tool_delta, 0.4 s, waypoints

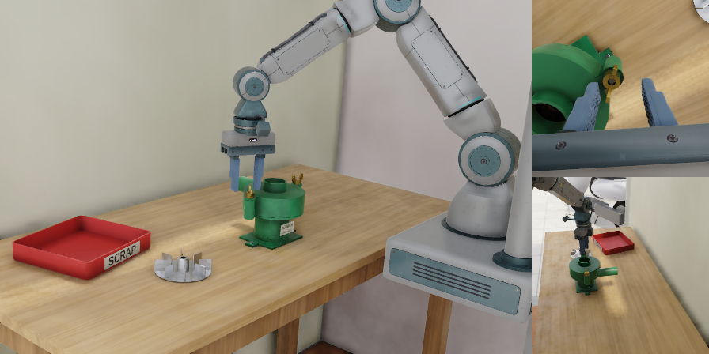R -18 426 1500, 0 100 0, -90 0 -44, 44. Base. Camera 574, 2 26 97, 100 -6 0

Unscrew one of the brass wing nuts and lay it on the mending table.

R486531499500500509500 B500500500
